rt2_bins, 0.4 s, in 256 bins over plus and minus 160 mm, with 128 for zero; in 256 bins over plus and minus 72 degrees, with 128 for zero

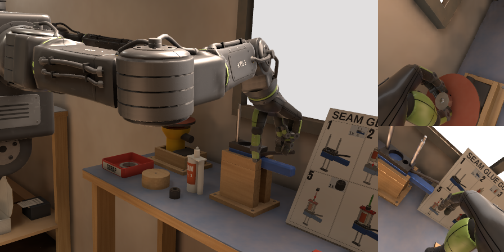R 458 -387 206, 1 0 -100, 99 12 1, 70, tips 15 4 125, 24 89 125, 6 90 126, -10 40 66, -22 39 60. L 597 153 163, 1 1 -100, -88 47 0, 23, tips 16 -27 124, 23 -66 125, 6 -65 125, -10 -42 57, -22 -41 51. Base. Camera -193 -981 465, 58 78 -24, 81 -59 4

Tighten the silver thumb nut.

0 128 128 128 128 128 128 67 128 128 128 128 128 128 128 128 128 128 128 128 128 128 128 128 128 128 128 128 134 160 127 148 132 129 115 130 128 116 130 129 129 130 128 129 130 128 128 128
